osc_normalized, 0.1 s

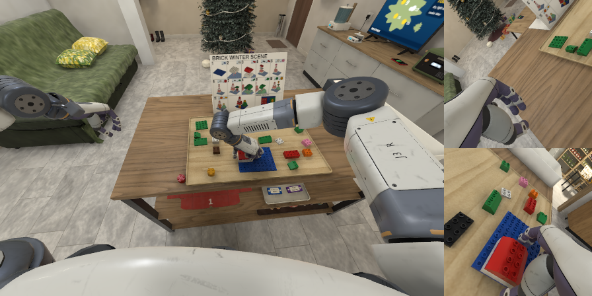R 512 -63 839, 0 -1 -100, 15 -99 1, 78, tips 14 0 124, 23 92 125, 6 93 125, -10 42 59, -22 40 54. L 469 429 991, 0 0 -100, -99 17 0, 16, tips 15 -31 124, 24 -62 126, 6 -62 125, -10 -40 66, -22 -39 60. Base. Head 5 51. Camera 125 7 1364, 62 6 -78, 9 -100 0

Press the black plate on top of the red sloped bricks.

[0.000, 0.000, 0.003, 0.000, 0.000, 0.000, -0.48, 0.003, 0.006, 0.002, 0.000, 0.000, 0.000, 0.000, 0.000, 0.000, 0.000, -0.004, 0.016, -0.002, -0.005, 0.010, 0.000, 0.000, 0.000, 0.000, 0.000, 0.000, 0.67, 0.000, 0.000, 0.000, 0.000, 0.000, 0.000, 0.000, 0.000, 0.000, 0.000, 0.000, 0.000, 0.000, 0.000, 0.000, 0.000, 0.000, 0.000, 0.000, 0.000]
